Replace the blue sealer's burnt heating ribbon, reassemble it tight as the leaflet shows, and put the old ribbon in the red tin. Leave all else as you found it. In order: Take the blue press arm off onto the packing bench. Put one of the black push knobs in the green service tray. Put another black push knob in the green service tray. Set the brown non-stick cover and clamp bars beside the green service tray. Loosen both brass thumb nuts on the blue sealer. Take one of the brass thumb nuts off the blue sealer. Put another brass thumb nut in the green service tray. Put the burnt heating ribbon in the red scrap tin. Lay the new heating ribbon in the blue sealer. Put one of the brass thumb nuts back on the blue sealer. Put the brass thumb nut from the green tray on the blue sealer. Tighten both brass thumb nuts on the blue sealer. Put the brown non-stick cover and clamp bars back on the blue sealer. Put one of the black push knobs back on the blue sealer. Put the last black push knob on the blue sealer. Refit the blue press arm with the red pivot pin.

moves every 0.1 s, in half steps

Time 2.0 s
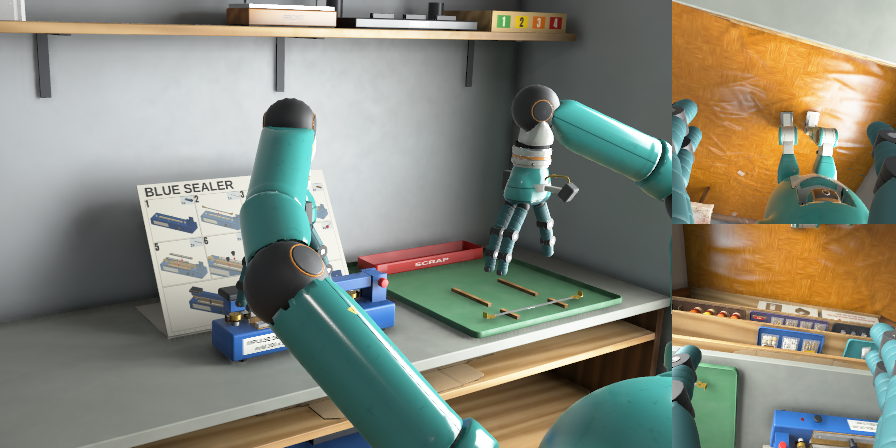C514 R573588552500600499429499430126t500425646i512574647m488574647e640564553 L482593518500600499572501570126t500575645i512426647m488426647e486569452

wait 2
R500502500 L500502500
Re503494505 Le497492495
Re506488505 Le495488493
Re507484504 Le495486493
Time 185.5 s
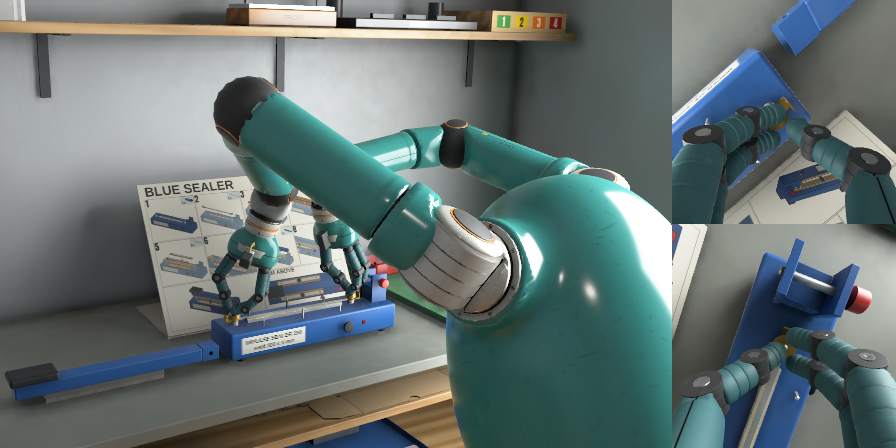C514 R506622612527595516577489437000t500492644i512510647m488509646e556556636 L455622580467594506408467523002t500510645i512493646m488490647e469529511

R504506507526586514500t500493503m500501500 L497506500463610509500i500493503
R502506506525586516500t500497501 L496506498460612509500
R501506507525586516500t500501499e503488497 L495504497460612509500e497508497
R500506506527586516500t500503499 L493504495460610509500i500494502
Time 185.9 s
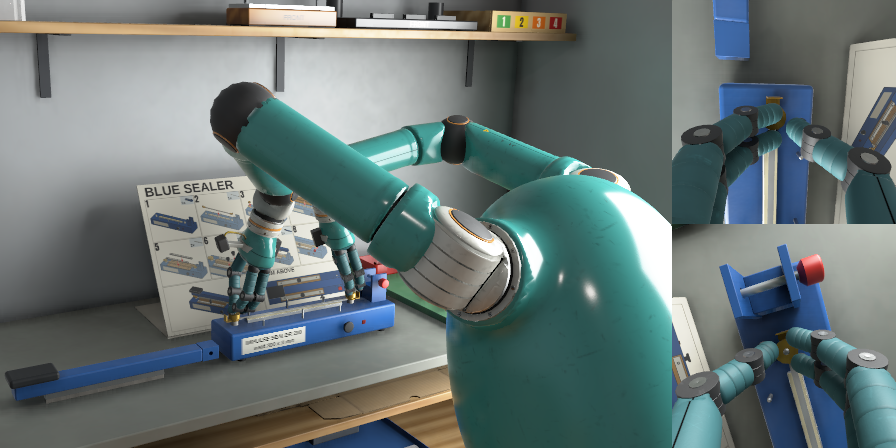C514 R507622612528595516525509403007t500488646i512510647m488514647e556554635 L456622581468595507459480589003t500510645i512490647m488491646e468531511

R500506506527586516500m500496500 L492506494461612510500
R501508504526586514500m500493499 L491506492461612510500e496506498
R502508506526588514500m500493499 L488506495460610512500
R501510507527586516500m500492499e502484496 L487504498461610513500m500497502
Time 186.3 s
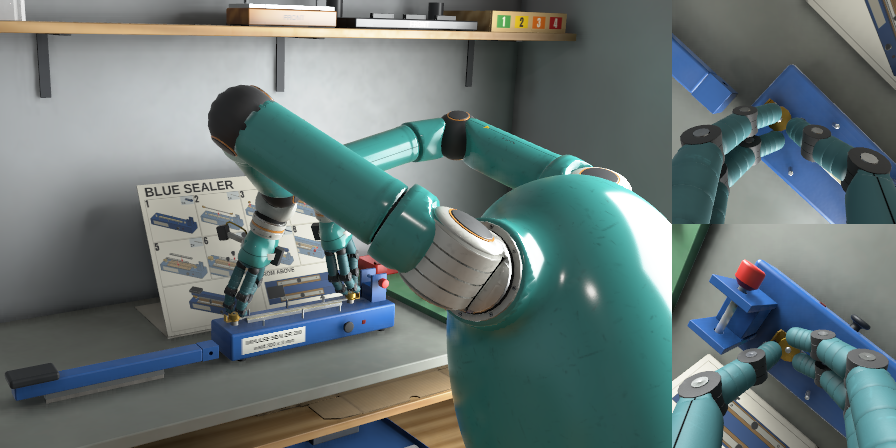C514 R507621611527595516462526411005t500490646i512510647m488514648e556551635 L457623579468595506538507592001t500510645i512490647m488494645e467532510

R502510509527586516500m500491498 L486504499462612512500i500496501m500496502
R504510507526586514500m500490498 L486502502463612509500m500495503
R505510506525586513500m500489497 L489500502463610509500m500493503e495506494
R505508506525586513500m500488497 L489500502462612512500i500499500m500492503e500500500
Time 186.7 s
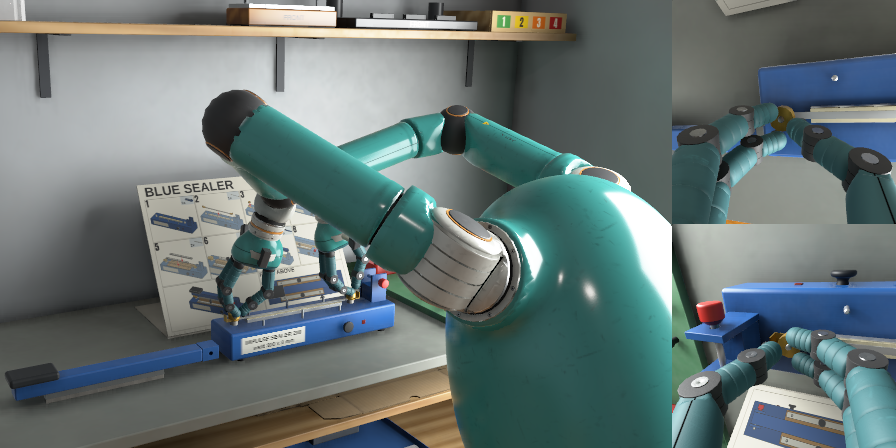C514 R507622611527595516420532449005t500490646i512510647m488514648e556549634 L457623578469595506588527540003t500511645i512487648m488495645e466533509

R507506505526586514500m500488496 L490500504462612512500i500502499m500491503
R507504505526586514500i500499500m500487495e500484494 L493500504463612509500i500503499m500491503
R505504506526586514500e499484493 L493504501461610508500i500503499m500497501
R507504507526588514500m500486494e500486494 L493504498461612510500t500498500m500502499
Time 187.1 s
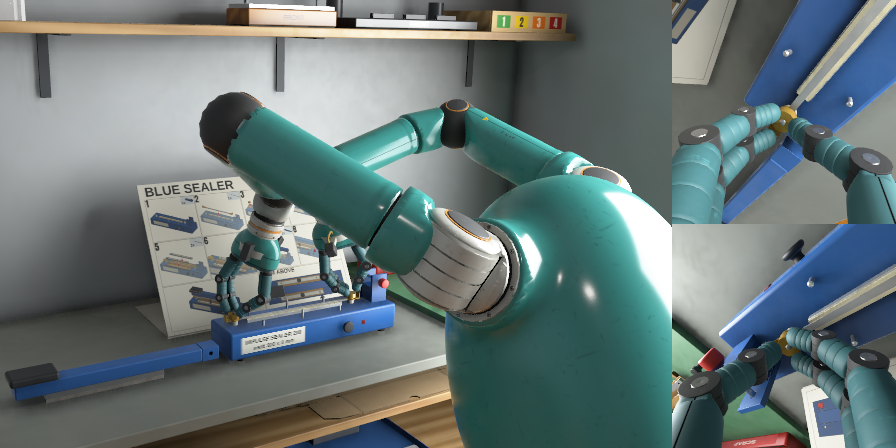C514 R507622611527595516405524519005t500490646i512510647m488513649e555546632 L456623579468595506579530447007t500512645i512489647m488487648e465534508

R507502507526588514500i500498500m500486493e502482493 L493504498461612510500m500504499
R507504507526588514500m500485493 L494506500461612510500t500497500i500501500
R508504506526586514500 L494504500461610510500m500502499
R507504507525580513500m500501501 L494502500463604509500t500497500e497506500
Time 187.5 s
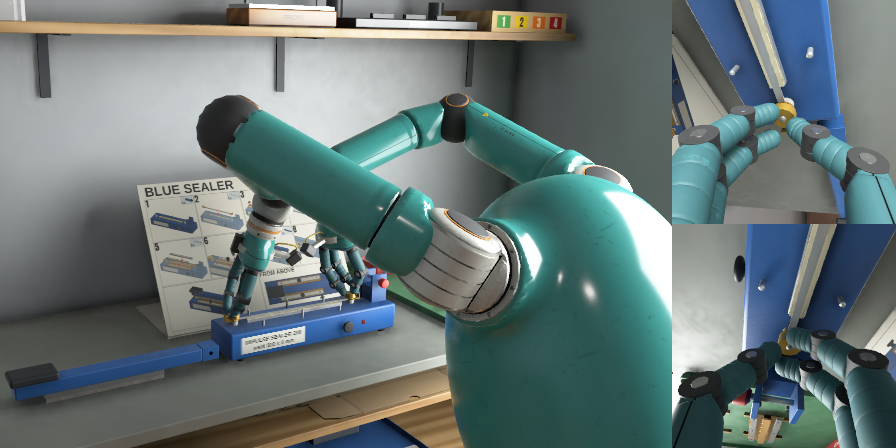C514 R506622610526595516433506574000t500489646i512510647m488500643e555543630 L455623578467594507512512401003t500510646i512488647m488490647e464535508

R508500509517554507500m500508504 L494502500474568504500i500503499
R509496510508526501500i500499500m500509504 L499498499489528502500t500499500i500504499
R512490511 L500494497t500501500i500505499
R512486511503500497500 L500490497499500501500t500502500i500505498
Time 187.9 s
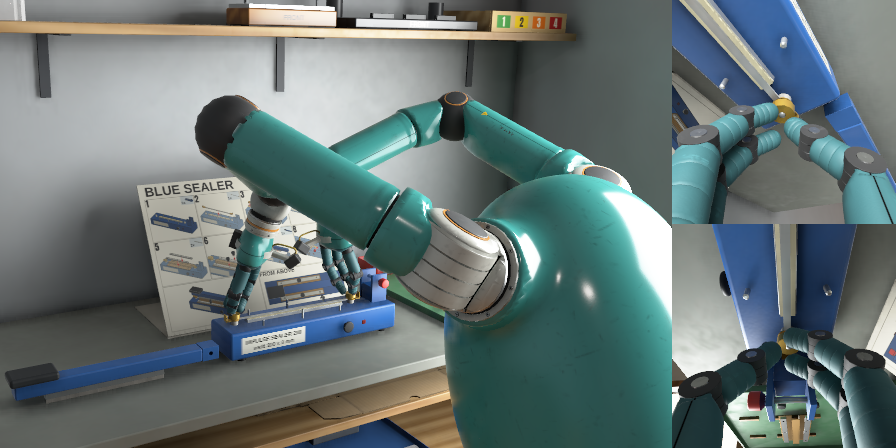C514 R507621611528595516447501585001t500489646i512508646m488508647e555541630 L455622578468594507491504400003t500509646i512487648m488491646e464535507

R511488509i500501500 L500492497500498500500i500506498
Rm500501500
R499500499 Li500500501
Ri500501500 L499502501i500498501
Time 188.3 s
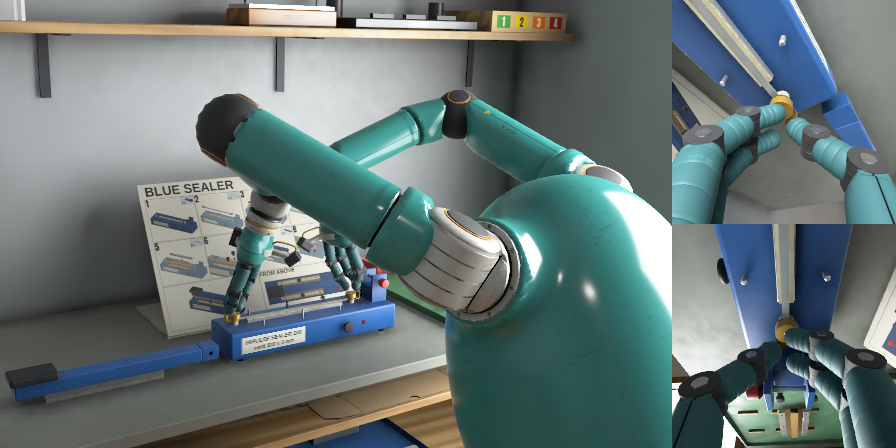C514 R507620611528595517446501584002t500489646i512509647m488509647e556541630 L455621578468594506492504400002t500511646i512492647m488491646e464534507

hold
Li500499500
hold
hold
R500502500490478506500t500492500i500508500m500508500 L500500500509474498500t500508500i500492500m500492500
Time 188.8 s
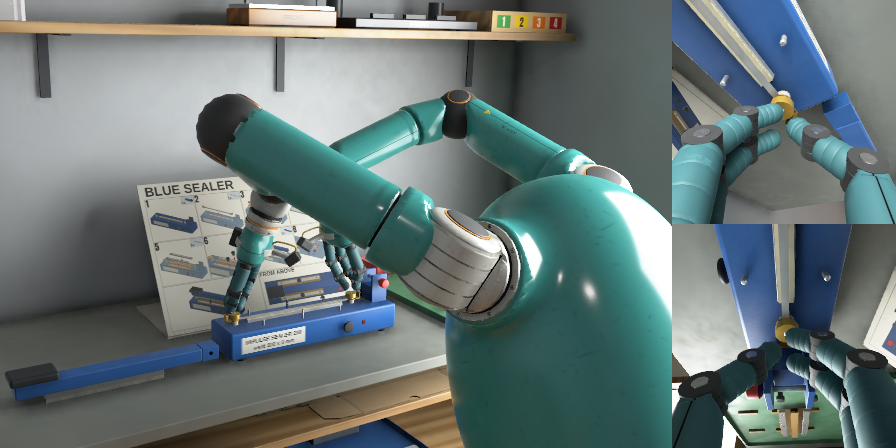C514 R507620611528595517446501584002t500489646i512509647m488509647e556541630 L455621578468594506492504400003t500511646i512491647m488491646e464535507

R501504501481454514500t500490500i500510500m500510500e539498532 L501498501519446497500t500510500i500490500m500490500e504492502
R504504504478444520500 L503498503527422495500
R503504503476442521500 L503498503533406492500t500504500
R501508501475444520500 L501500501536398492500e505492503
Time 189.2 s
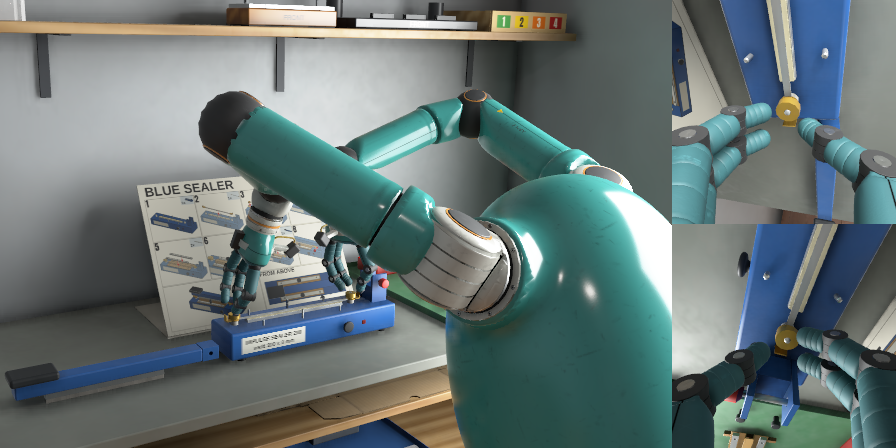C514 R507621611509599508418503557021t500480646i512518647m488518647e566542638 L455621579468594507545521413021t500520646i512482647m488481646e465534507

R500510503478450517500 L501498501536396492500
R500516503487468509500 L501498501536396492500
R501520501496488504500 L501498501536396492500
R499514499 L499500501536398492500e505492503
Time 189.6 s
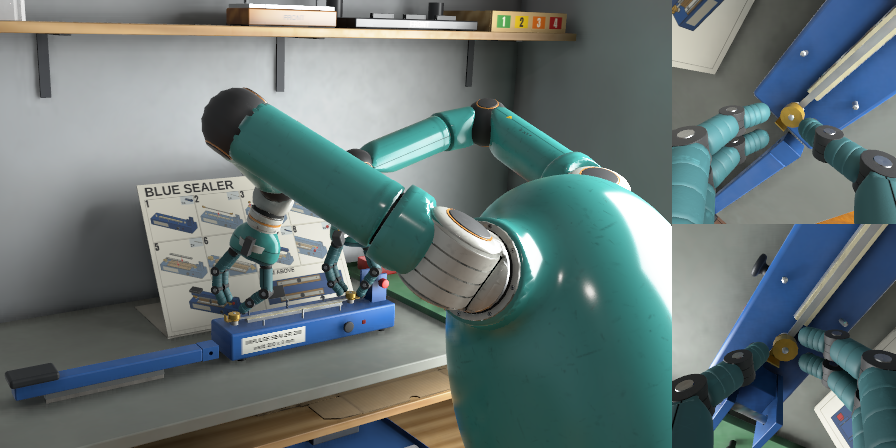C514 R507624612499600499406500535022t500480646i512519647m488519647e572546643 L456620579467594506592533477022t500520646i512481647m488481646e466533508

L499500501536398492500
R500500500 L500500503536396492500
L500500503536396492500e504496504
L500500503536398492500
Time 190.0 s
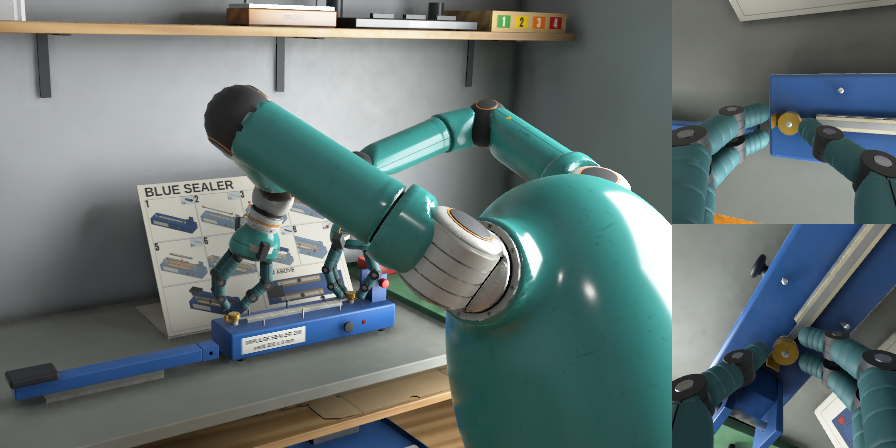C514 R507625612499600499407500536022t500480646i512519647m488519647e572546643 L455620580467594506579524556022t500520646i512481647m488481646e467531509

L500500503535398491500e508490506
L499502501530396489500
L497500503526394487500
L497504500521394484500
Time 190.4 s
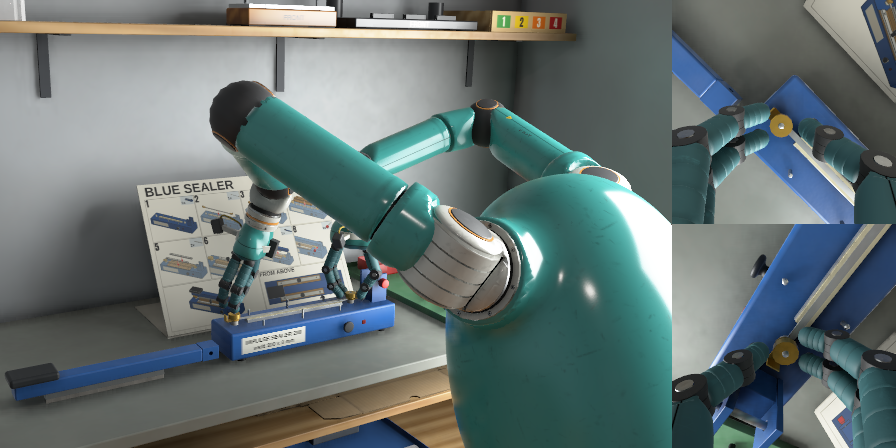C514 R507625612499600499407500536022t500480646i512519647m488519647e572546643 L455620580470595503516502599022t500520646i512481647m488481646e468531511

L497504500517394480500e502508514
L497504500513396478500
L496504498513400478500
L496504498511414482500
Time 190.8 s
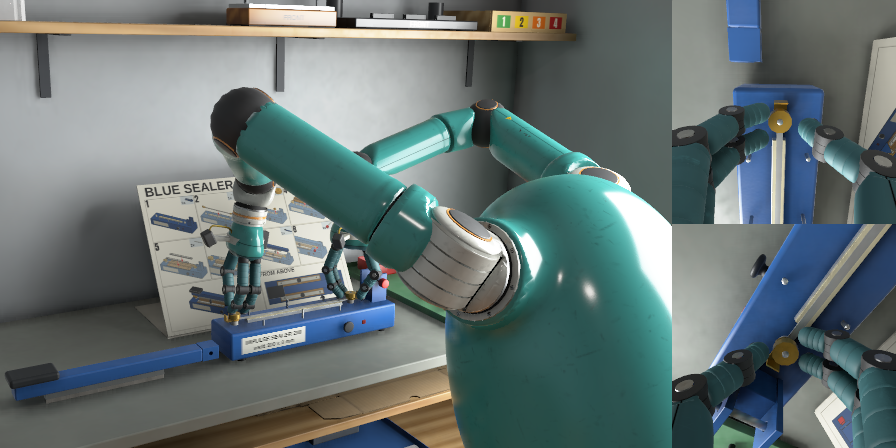C514 R507625612499600499407500536022t500480646i512519647m488519647e572546643 L455621580486599496441495581022t500520646i512481647m488481646e467533513

L496506498509428484500
L499506499508434485500
L499508499506440486500e496502490
L499516499506462492500
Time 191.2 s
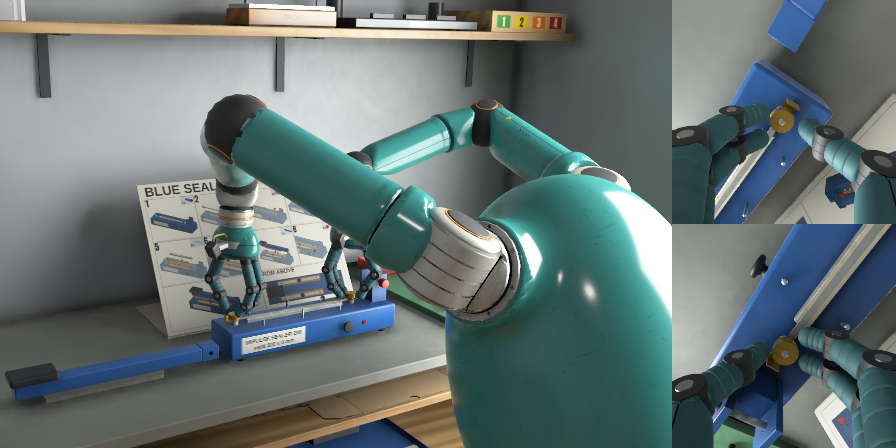C514 R507625612499600499407500536022t500480646i512519647m488519647e572546643 L455623579499600498409500541022t500520646i512481647m488481646e466535512

L497520500503484497500
L499516499
hold
hold
Rt500505500i500496500m500495500 Lt500495500i500505500m500504500
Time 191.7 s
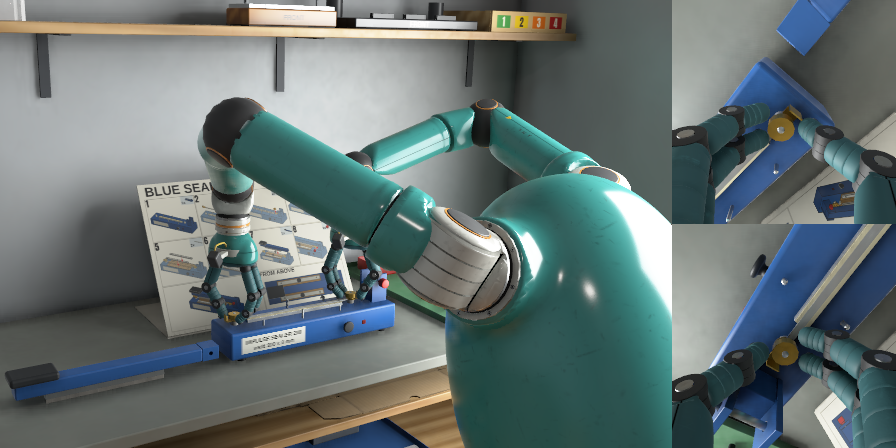C514 R507625612499600499407500536022t500480646i512519647m488519647e572546643 L454626579500600499406500535022t500520646i512481647m488481646e465536512

Rt500506500i500495500 Lt500494500
Rt500506500i500495500m500494500 Lt500494500i500506500m500504500
Rt500501500i500500499m500494500 Lt500494500i500506500m500499500
Ri500501499m500494499 Lt500498499i500501499m500501499
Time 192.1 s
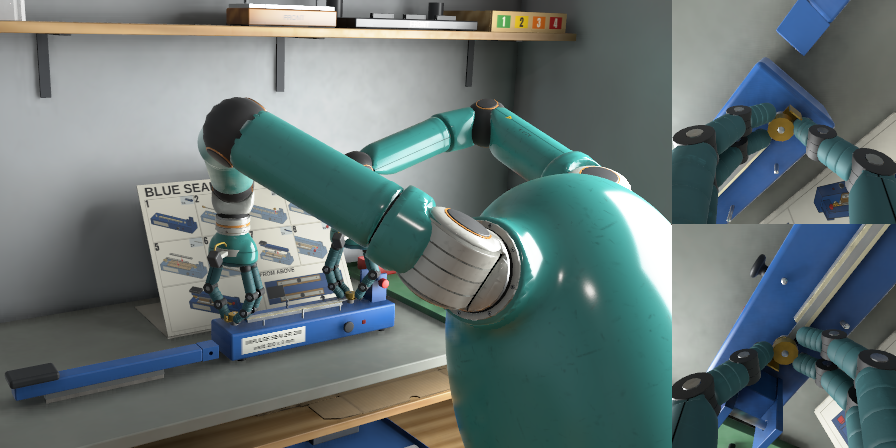C514 R507625612499600499407500536015t500483646i512518647m488514647e572546643 L454626579500600499406500535014t500516646i512486647m488482647e465536512

Rt500507497i500494498m500496498 Lt500488494i500509496m500510496
Rt500519491i500485495m500488494 Lt500477488i500517492m500519493
Rt500529485i500478491m500480490 Lt500470483i500524489m500526489
R500500500500502500500t500530483i500480491m500477489 L501498501500502500500i500522489m500525489
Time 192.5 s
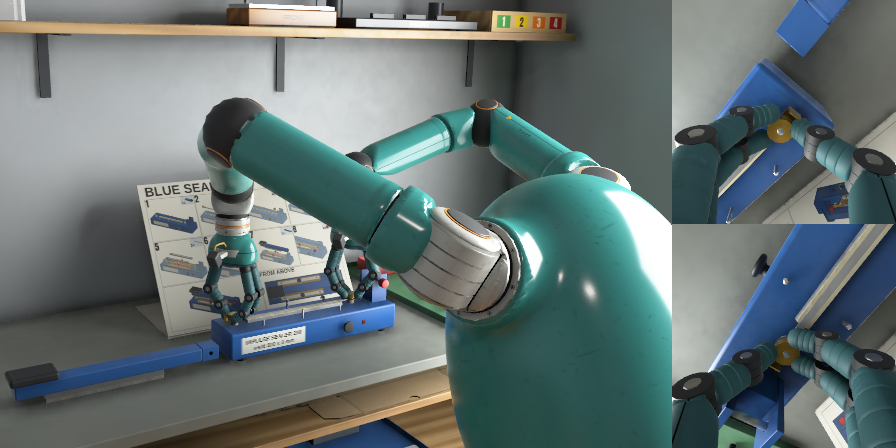C514 R507625612500600499407500536008t500487645i512511645m488513646e572546643 L454626579500600499406500535009t500513645i512490645m488483646e465536512

R497498500500516500500m500477489 L501498501500516500500i500520490
R497498500500532500500t500528484e500490497 L503498503500532500500i500515493m500525489
R497498500499544501500i500483492 L504498504500542500500i500514494
R497498500499548501500 L505498503501546499500
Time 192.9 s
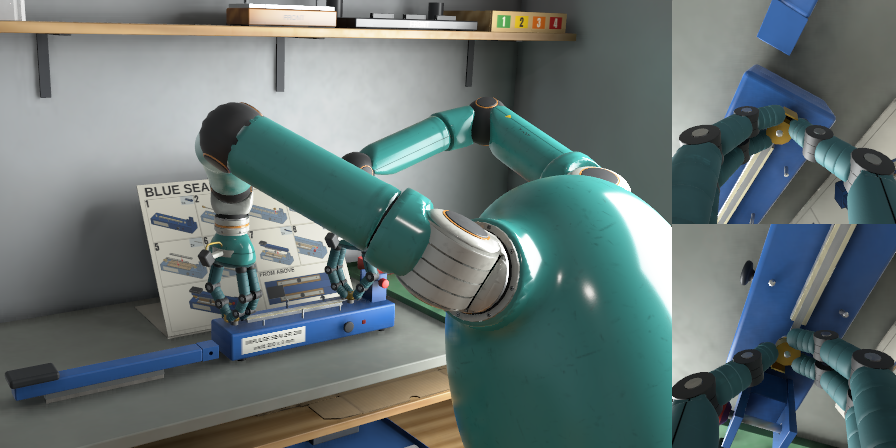C514 R507625611500600499418501557007t500487645i512510645m488513646e572545643 L454626579500600499418500557006t500512645i512492645m488484646e464538511

R497498500500548500500 L505498503501548499500
R497498500500550500500 L505498503500550500500
R497498500500546500500e498488494 L505498503500546500500
R497498500500538503500 L505498503500538500500i500518491
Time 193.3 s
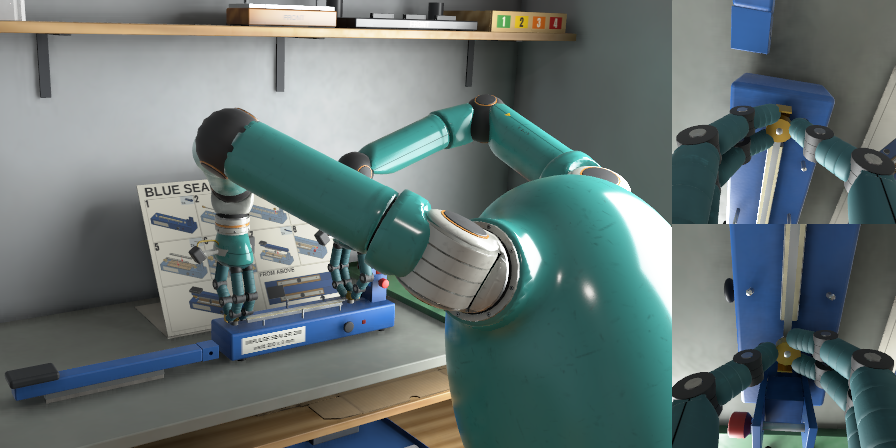C514 R507625611500600499441501581007t500487645i512510645m488513646e571544642 L454626580500600499440501580008t500512645i512489646m488486646e463540511

R497498500501524501500 L504498499500524500500
Li500521490m500521490
Rm500476488 L501500499
hold
Rt500521489i500488494m500481491 Lt500479489i500516493m500515493
Rt500508497i500496499m500493498 Lt500492497i500506498m500505498
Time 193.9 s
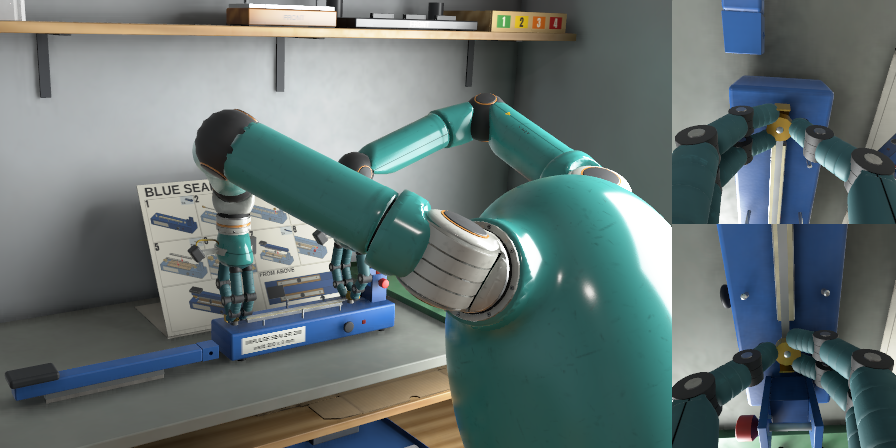C514 R507625611500600499447501585008t500487645i512510644m488514646e571543642 L455626580500600499446501584008t500513645i512488646m488487646e463540511

Rt500499500i500501500m500501500 Lt500501500i500499500m500499500
Rt500498500i500502500m500502500 Lt500502500i500498500m500498500
Rt500497500i500503500m500503500 Lt500503500i500497500m500497500
Ri500504500m500503500 Lt500503500i500496500m500496500
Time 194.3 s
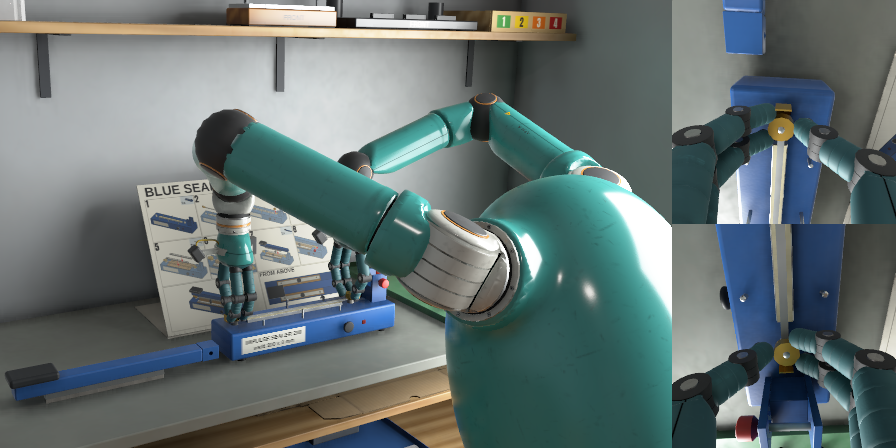C514 R507625611500600499447500585014t500483645i512512645m488517647e571543642 L455625580500600499446501584014t500516646i512485646m488484646e463540510

Rt500498500 Lt500503499i500496500
Ri500502500 Lm500499500
Lt500502500i500498500
Rt500499500i500502501 Lm500499500
R501500499500496500500t500499500i500503502 L500500500500496500500i500499500
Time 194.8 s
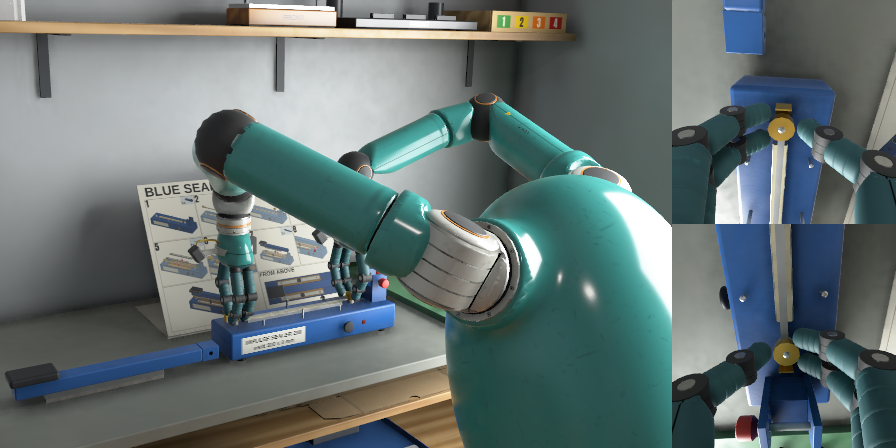C514 R507625611500600499447500585018t500481645i512515645m488518647e571543642 L455626580500600499446501584020t500519645i512482647m488482646e463540510

R503500500500478500500t500499500 L500500500500478500500e505490503
R501500501500456500500t500499500i500503501 L500498500500458500500
R501500501500442500500 L500498500500442500500
R500500500500434500500e504506504 L500500500500434500500
